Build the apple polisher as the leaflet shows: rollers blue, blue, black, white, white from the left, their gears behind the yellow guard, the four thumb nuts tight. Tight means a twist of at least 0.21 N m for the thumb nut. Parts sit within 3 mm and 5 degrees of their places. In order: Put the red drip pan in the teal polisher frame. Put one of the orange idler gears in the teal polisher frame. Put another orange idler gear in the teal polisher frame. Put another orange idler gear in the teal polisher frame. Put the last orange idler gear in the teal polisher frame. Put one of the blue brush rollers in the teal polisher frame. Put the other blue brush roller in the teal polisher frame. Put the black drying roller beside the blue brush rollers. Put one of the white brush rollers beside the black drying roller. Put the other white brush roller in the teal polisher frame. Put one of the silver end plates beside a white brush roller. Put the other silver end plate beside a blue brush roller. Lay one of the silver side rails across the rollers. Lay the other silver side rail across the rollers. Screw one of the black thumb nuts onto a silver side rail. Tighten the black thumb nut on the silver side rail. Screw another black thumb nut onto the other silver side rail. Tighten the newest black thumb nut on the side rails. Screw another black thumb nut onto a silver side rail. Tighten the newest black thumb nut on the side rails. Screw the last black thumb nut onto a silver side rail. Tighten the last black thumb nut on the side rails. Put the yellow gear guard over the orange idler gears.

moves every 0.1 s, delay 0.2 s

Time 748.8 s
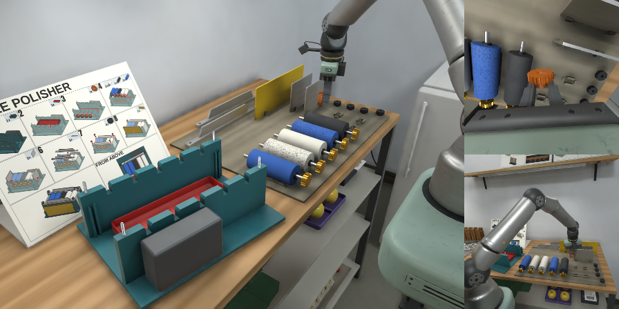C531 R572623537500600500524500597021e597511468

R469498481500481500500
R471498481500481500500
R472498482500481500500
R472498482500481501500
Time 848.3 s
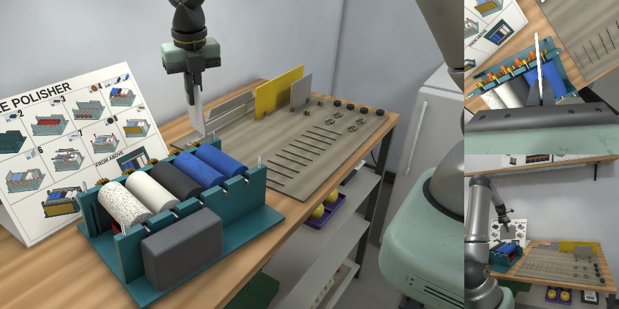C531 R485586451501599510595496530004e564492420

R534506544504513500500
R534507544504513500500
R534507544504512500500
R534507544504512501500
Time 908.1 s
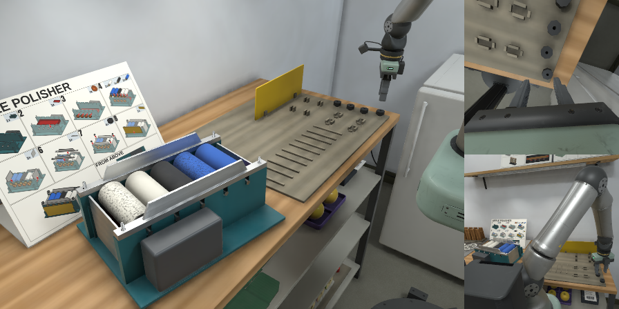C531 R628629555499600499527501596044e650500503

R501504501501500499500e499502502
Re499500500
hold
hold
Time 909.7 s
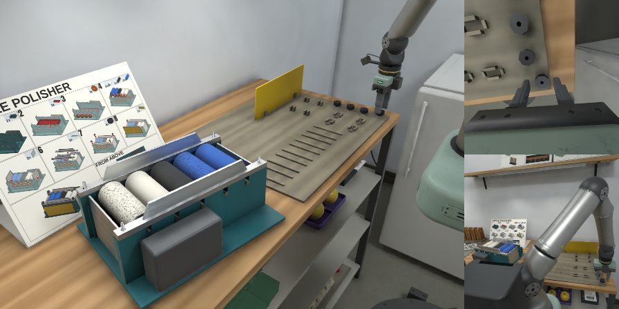C531 R628642556500600500567500574044e643507510

hold
R500500500500500500460
R500500500500500500460
R500500500500500500461
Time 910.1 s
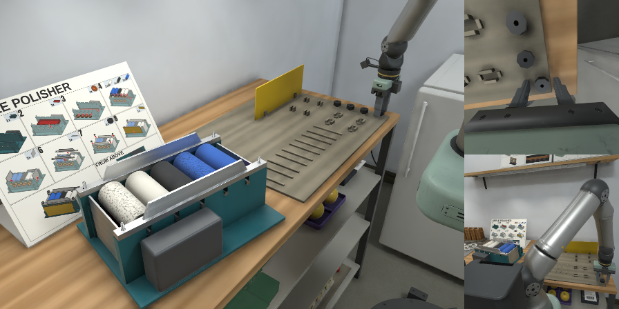C531 R628643556500600500567500574040e643507510

hold
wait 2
R497489498500498500500
R492479495500497500500
R480477488500494500500
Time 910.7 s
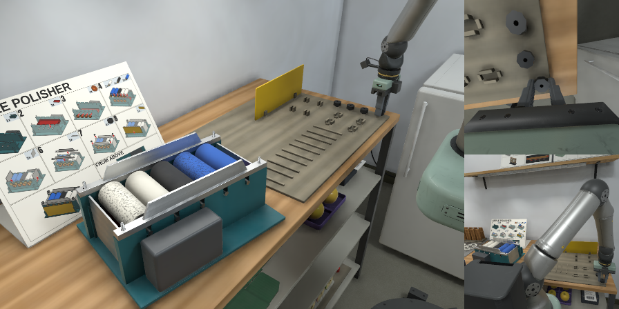C531 R628641556500600500567500575025e643506509

R468482483500490500500
R462487478500486500500
R460491476500484500500
R459495476500484500500
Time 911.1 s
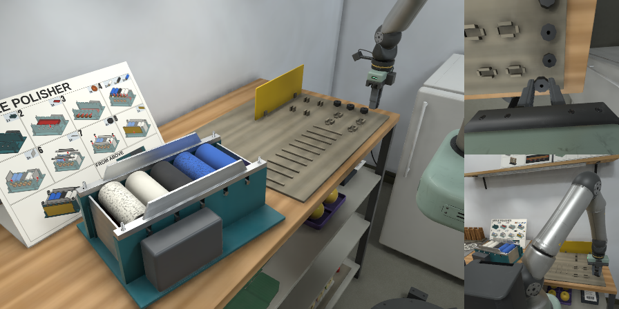C531 R615633549500600500555500583025e638500502

R460497477500484500500
R460498477499483500500
R459500476499484501500
R460504477500486501500
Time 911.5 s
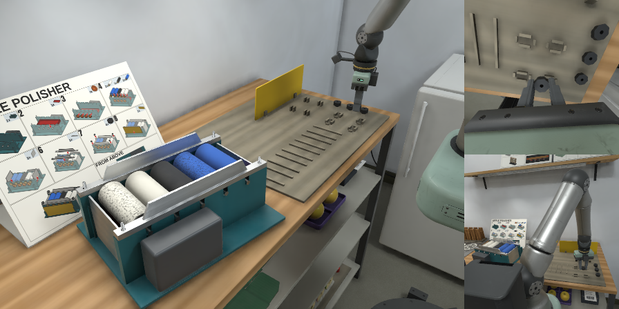C531 R598631538500600500532500595025e630498498

R465508479500488500500
R474513485500492500500
R485515492500496500500
R494510497500498500500
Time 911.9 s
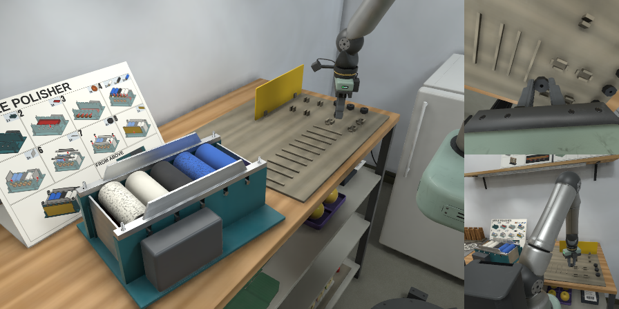C531 R583634529500600500515500599025e620500497

hold
hold
B500501500
B500507500
B501517500
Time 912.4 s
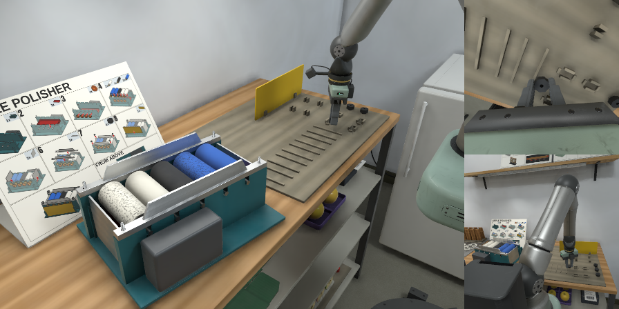C531 R581637528500600500513500599025e618501498

B501529500
B500541500
B500550500
B500557500
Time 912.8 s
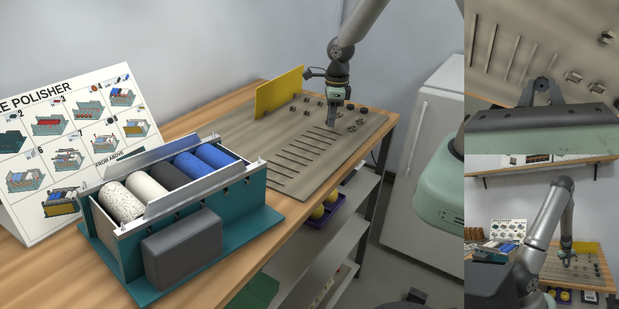C531 R576637521500600500513500599025e611501489

B501561499
B501564499
B500563500
B500560500
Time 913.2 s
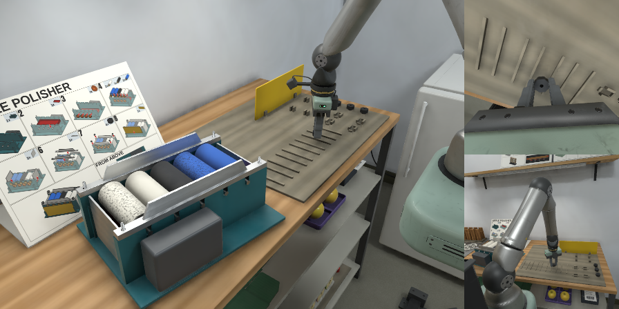C531 R560637501500600500514500599025e595501468

B501555500
B501548500
B500540500
B500529499
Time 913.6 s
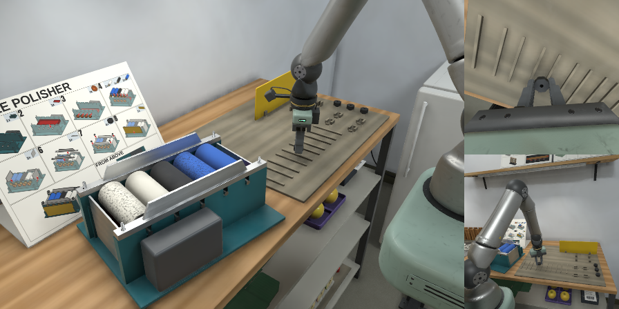C531 R544637481500600500513500599025e580501449

B500517499
hold
hold
hold
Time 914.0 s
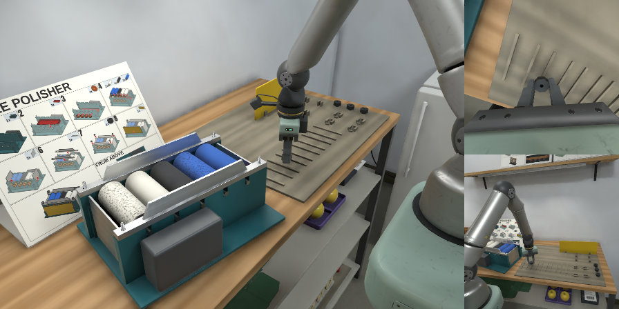C531 R538637472500600500514500599025e575501442

hold
hold
hold
R498488499500498500500
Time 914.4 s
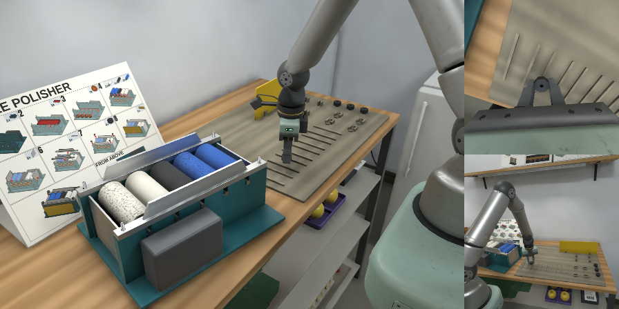C531 R538637472500600500514500599025e575501442

R495474497500496500500
R488465492500494500500
R479463487500492500500
R470465483500489500500
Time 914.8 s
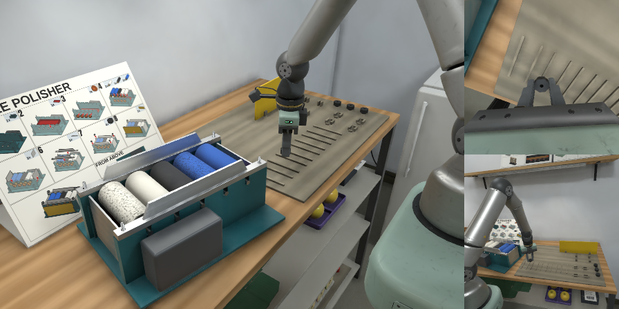C531 R535628471500600500508500600025e578496437

R464469479499487500500
R461474477499486500500
R459478476500485500500
R458482476500484500500
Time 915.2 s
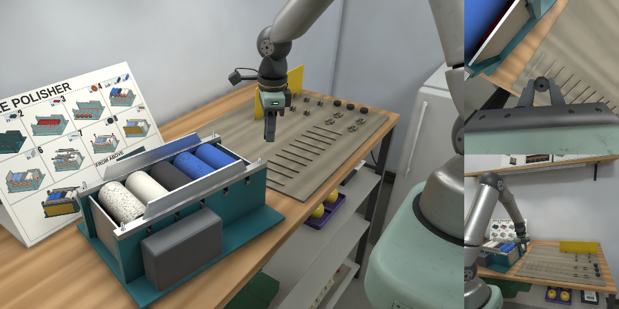C531 R520614462500600500489500599025e576491429

R458484475500483500500
R458487475500483500500
R457488475500483500500
R457490475500482500500
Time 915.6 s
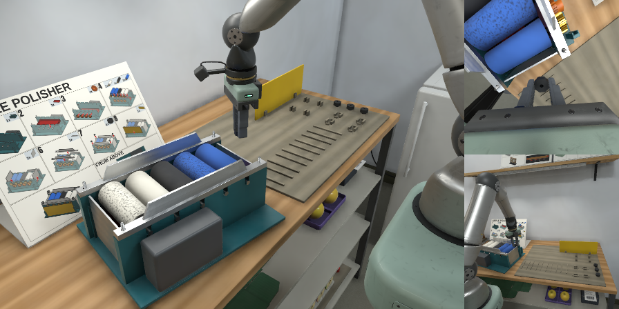C531 R502606451500600500465500594025e569492426

R458491475500482500500
R458492475500482500500
R458492476500482500500
R457493475500482501500
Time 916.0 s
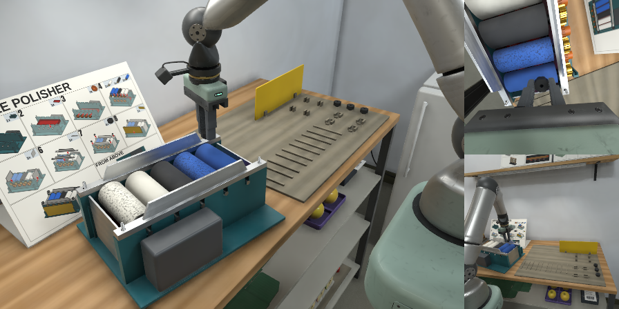C531 R483602440501600500440500580025e560497426

R456493474500482501500
R455494474500483500500
R455495474500484500500
R456496474500485501500e469526494
